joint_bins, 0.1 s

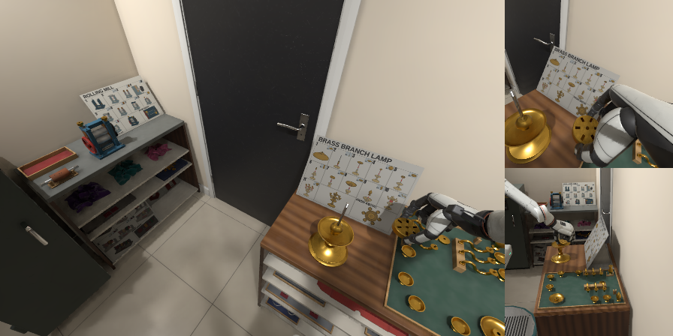R joints 17 6 120 43 45 -72, 589 0 1009, -5 33 -94, 98 18 1, 43, tips 22 22 177, 22 109 178, 9 64 89, -15 61 79, -31 60 72. Torso joints 517. Base. Camera 13 201 1591, 63 40 -67, 53 -85 0

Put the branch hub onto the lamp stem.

121 133 116 117 145 119 52 128 128 128 128 128 128 128 128 128 128 128 128 128 128 128 128 128 128 128
